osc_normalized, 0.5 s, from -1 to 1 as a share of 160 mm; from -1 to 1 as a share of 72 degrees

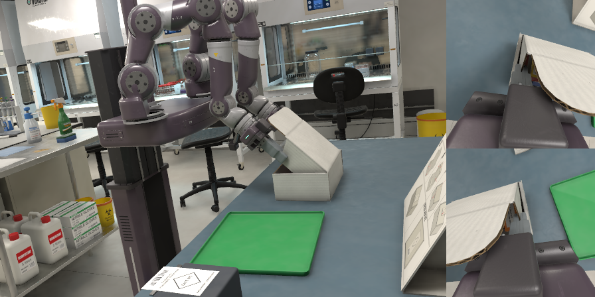R 412 -73 127, 71 3 -71, -2 -100 -6, 2. L 408 134 127, 72 2 -69, 7 -100 5, 2. Base. Camera 802 -1218 461, -43 87 -23, 90 41 -14

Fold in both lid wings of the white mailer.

[-0.001, -0.002, 0.000, 0.005, -0.003, -0.004, 0.36, 0.000, 0.001, 0.000, 0.002, -0.005, 0.004, 1.00, 0.000, 0.000, 0.000]
